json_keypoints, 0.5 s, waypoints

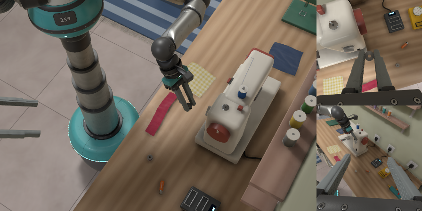R 437 -100 574, 2 90 -44, 100 2 8, 80. L 340 329 296, 41 28 -87, 56 -83 1, 19. Camera 971 135 1514, -47 7 -88, 20 98 -3
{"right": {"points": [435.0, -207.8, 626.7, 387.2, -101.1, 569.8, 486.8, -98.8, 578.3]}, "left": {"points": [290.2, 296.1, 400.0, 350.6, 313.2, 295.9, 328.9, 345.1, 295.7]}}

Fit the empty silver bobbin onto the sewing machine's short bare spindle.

{"right": {"points": [435.1, -207.5, 626.9, 387.3, -100.9, 569.9, 486.9, -98.6, 578.4]}, "left": {"points": [306.2, 366.8, 427.6, 354.5, 402.7, 323.3, 340.0, 416.5, 323.2]}}
